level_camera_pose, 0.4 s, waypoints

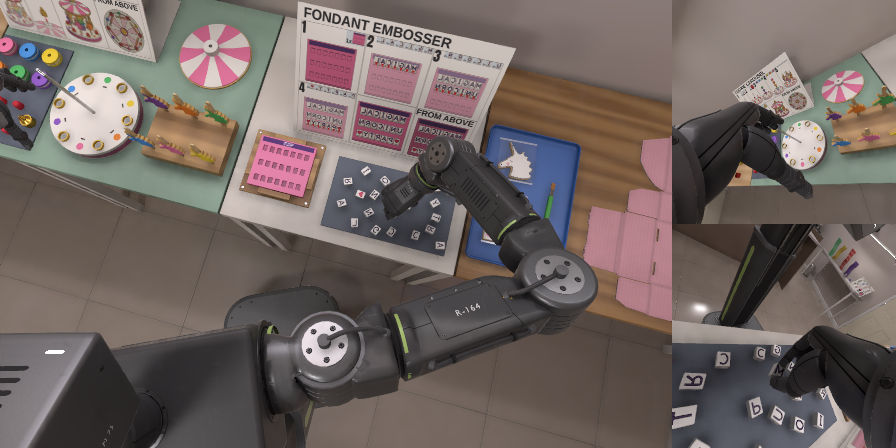R 125 848 198, 1 100 0, -85 1 -53, 6, tips 13 26 104, 13 54 105, 6 37 57, -8 34 51, -18 33 46. L -498 559 291, 0 100 0, 17 0 -99, 81, tips 13 10 103, 18 -89 104, 3 -90 105, -11 -90 102, -24 -88 86. Base. Camera 909, -1 98 20, 100 1 0
R531712300501600500415501447006t500500500i500500500m500500500r500500500l500500500 L375640323500600500517500401081t500500500i500500500m500500500r500500500l500500500 B500500500

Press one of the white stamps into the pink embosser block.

R516707310500600500401500514000t501514496i502488496m500500497r500500499l500500499
